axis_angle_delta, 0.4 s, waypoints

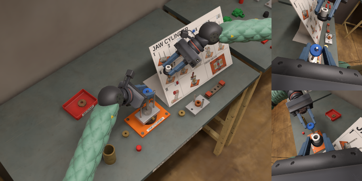R 688 -233 1102, 36 76 -54, 90 -44 0, 37. L 710 -119 1059, -14 -83 -55, -99 17 -1, 38. Base. Camera 257 503 2060, 39 -47 -79, -79 -61 -2

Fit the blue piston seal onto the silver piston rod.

right position: 0.0 0.0 0.0; gripper: 2.7
left position: 0.0 0.0 -1.1; gripper: 0.0
base: 0.0 0.0 0.0
